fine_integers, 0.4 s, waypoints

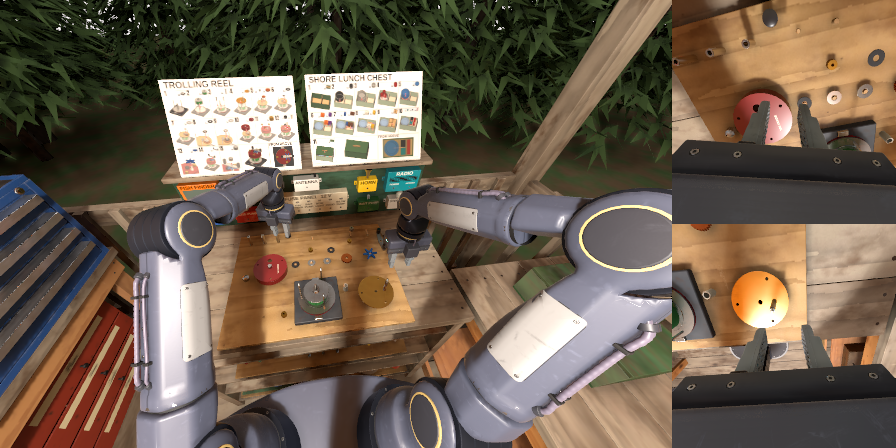R 414 -248 184, 0 0 -100, 0 -100 0, 40. L 617 105 147, 2 -1 -100, -30 -95 1, 32. Base. Camera 54 -12 722, 71 -10 -70, -14 -99 0
41428,-24823,18427,31413,-35,-27,3968,61703,10476,14684,30952,-4787,320,3213,0,0,0

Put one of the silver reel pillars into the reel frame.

41376,-24785,18433,31423,-26,-8,3968,68959,14038,12426,30846,-5365,510,3213,8,-11,2
